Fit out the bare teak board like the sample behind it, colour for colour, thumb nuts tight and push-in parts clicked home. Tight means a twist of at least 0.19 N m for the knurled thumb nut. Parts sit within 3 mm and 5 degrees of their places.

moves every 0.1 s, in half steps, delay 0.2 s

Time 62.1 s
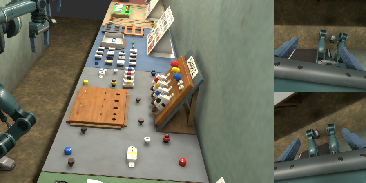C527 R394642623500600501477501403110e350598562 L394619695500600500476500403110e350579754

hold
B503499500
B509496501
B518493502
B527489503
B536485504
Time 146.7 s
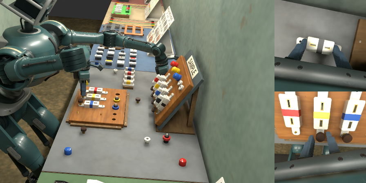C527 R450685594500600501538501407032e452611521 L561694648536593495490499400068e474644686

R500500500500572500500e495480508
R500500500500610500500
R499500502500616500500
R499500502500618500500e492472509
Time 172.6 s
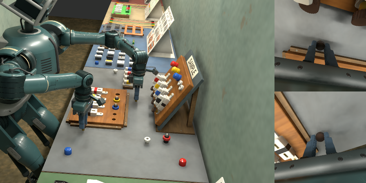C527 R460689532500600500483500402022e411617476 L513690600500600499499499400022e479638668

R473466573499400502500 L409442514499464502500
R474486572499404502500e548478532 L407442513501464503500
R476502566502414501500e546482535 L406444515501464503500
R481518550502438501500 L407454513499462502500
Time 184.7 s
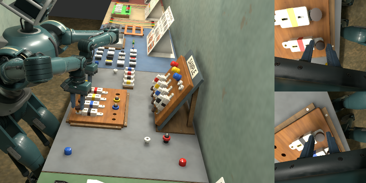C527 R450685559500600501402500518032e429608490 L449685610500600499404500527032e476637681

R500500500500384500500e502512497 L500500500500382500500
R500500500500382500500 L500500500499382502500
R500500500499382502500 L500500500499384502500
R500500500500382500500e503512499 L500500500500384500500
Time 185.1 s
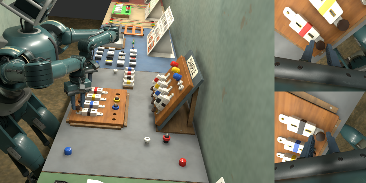C527 R450685559500600501425501434032e430612488 L449685610500600499419499441032e476635681

R500500500500382500500 L500500500500382500500e499486502
R500500500500382500500 L500500500500382500500
R500500500500400500483 L500500500500398500483
R500502500500482500500 L500500500500482500500
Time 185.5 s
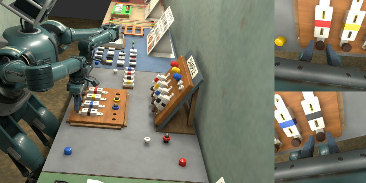C527 R450685559500600501505501400032e430615487 L449685610499600499495499400032e476633682

R500500500500570500500e498488503 L500500500500572500500
R499500502500610500500 L500500500500610500500
R499500502500618500500e498484506 L500500500500616500500
R499502502500620500500 L500500500500618500500e500502500
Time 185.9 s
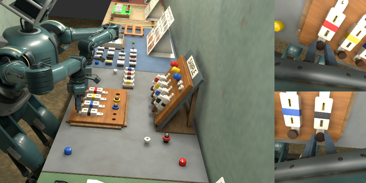C527 R450685559500600501521501402022e430616487 L449685610499600499510499401022e476633682

R499502502500620500500 L500500500500618500500
R499502502500620500500e499482504 L500500500500618500500
R498502503500620500504 L500500500500618500500
R499502504500618500500 L500500500500618500500
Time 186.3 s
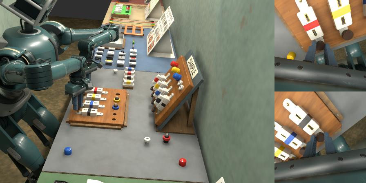C527 R450685559500600500437500422022e429613488 L449685610499600499429499429022e476635681

R501502503503618499500e496484507 L500500500500618500500
R501502503503620499500 L500500500500618500500
R501502503501620498500 L500500500500616500500
R501502503501618498500e497480508 L502500501500618500500
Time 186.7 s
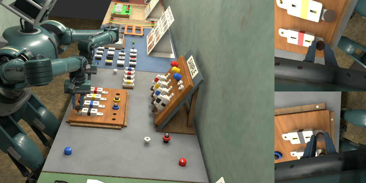C527 R450685559500600500400500501022e429609489 L449685610499600499401500512021e476637681

R501502503501618498500 L502500501500618500500
R501502503501618498500 L502500501500616500500
R501502503500618500500e497478512 L502500501501618498500
R501502503500620500500 L502500501501618498500e500500500
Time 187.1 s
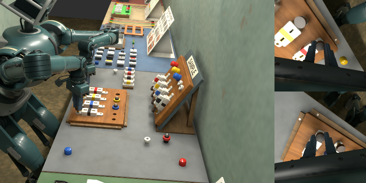C527 R450685559500600501439499579022e428606490 L449685610499600499447501585021e476639681

R502502501500620500500 L502500501500618500500
R502502501500618500500 L503500499500618500504
R502502501500618500500e497474515 L501500498500618500500
R502502501500620500500 L501498498500616500500
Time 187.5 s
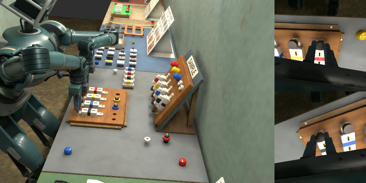C527 R450685559500600501523499597022e427601492 L449685610499600499533501594022e476640681

R502502501500618500500 L501498498500618500500
R502502501500618500500 L501498498500618500500
R500502500500610500500e493470522 L501498498498610499500
R500502500500568500500 L501498498498568499500
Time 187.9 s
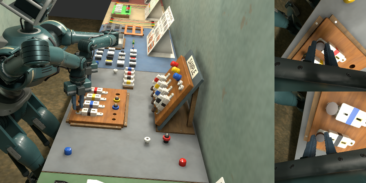C527 R450685559500600501591500542022e426596495 L449685610499600499594501533022e476642680

R500502500500524500500 L500498500500524500500
hold
hold
hold
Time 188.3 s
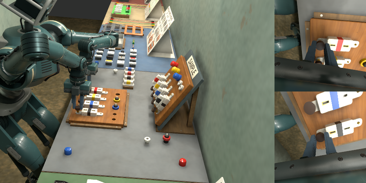C527 R450685559500600501600500490022e425592498 L449685610499600499598500481022e476643680

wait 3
L498496499
hold
hold
R500502500500450500510 L498498499500450500511
R500502500500400500500 L500498500500400500500e501488503
R500500500500382500500e508528481 L500498500500384500500
R500498500500382500500 L500500500498382499500
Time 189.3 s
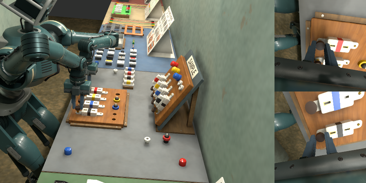C527 R450685559500600501600500505028e425593497 L449685610499600499600501496027e476643680

R500500500500382500500 L500500500498382499500
R500502500500382500500e505522489 L500502500500382500500
R500500500500384500500 L500500500500382500500
R500500500500384500500 L500500500500382500500
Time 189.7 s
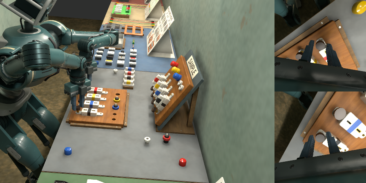C527 R450685559500600501558500581032e427600493 L449685610500600498566501575033e476640681

R501500498500382500500e504518491 L500500500500384500500
R500500500500382500500 L500500500500382500500
R499500502500382500500 L500500500500382500500
R500500500500382500500e503518492 L500500500499382502500
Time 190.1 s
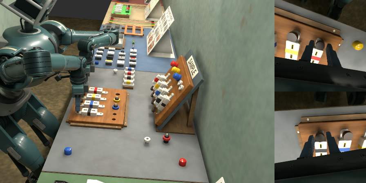C527 R450685559500600500473500596032e428604491 L449685610500600499482501598033e476639681

R500500500500384500500 L500500500499384502500
R500500500500384500500e502514494 L500500500500384500500e499486502
R500500500502382501500 L500500500500382500500
R500500500500382500500e502514494 L500500500500382500500
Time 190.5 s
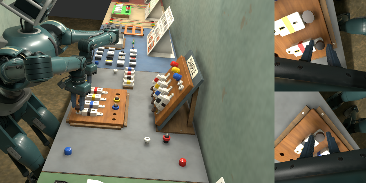C527 R450685559500600500408500539032e429608490 L449685610499600499412500548033e476638681

R500500500500382500500 L502500501500382500500
R500500500500382500500 L500500500500382500500
R500500500500382500500e502512497 L500500500500382500500
R500500500500382500500 L500500500500384500500
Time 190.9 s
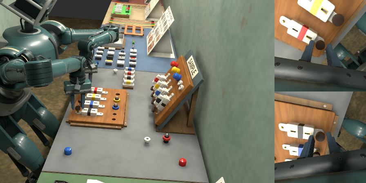C527 R450685559500600501412500452032e430612488 L449685610500600499408499461033e476635681

R500500500500384500500e503512499 L500500500499384502500
R500502500499384502500 L500500500497382501500
R500500500500382500500e502510497 L500500500500382500500e496484502
R500500500500398500483 L500500500500398500482
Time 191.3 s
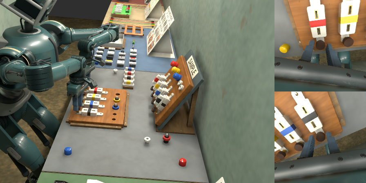C527 R450685559500600501482501402032e430615487 L449685610499600499473499404033e476634682

R500500500500482500500 L500498500500482500500
R500500500500570500500 L500500500500572500500
R499500502500610500500e498484503 L500500500500610500500
R499500502500618500500 L500500500500618500500
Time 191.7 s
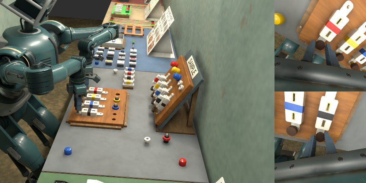C527 R450685559500600501539501408023e431617487 L449685610500600499530499405023e475632682

R499500502500620500500 L500500500500618500500
R499500502500618500500e498484506 L500500500501618498500
R499500502500616500500 L500500500501618498504
R499500502500618500500e497482505 L500500500500618500500
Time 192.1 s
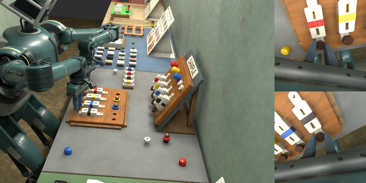C527 R450685559500600501455500411022e430614488 L449685610499600499446498416022e476634682

R501500503500618500500 L500500500500616500500
R501500503500618500500 L499500502501616498500e501504498
R499500502501618498500 L500500500501618498500
R499500502501618498500e496480507 L500500500501620498500
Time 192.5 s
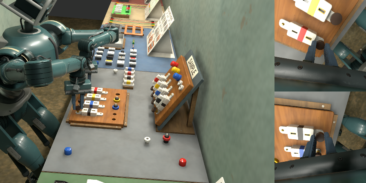C527 R450686559500600500402500479022e430611489 L449685610499600498401499489022e476637681

R499500502500618500500 L500500500500618500500
R499500502500618500500 L500500500500618500500
R499500502500618500500e496480509 L500500500500618500500
R499500502500618500500 L500500500500618500500
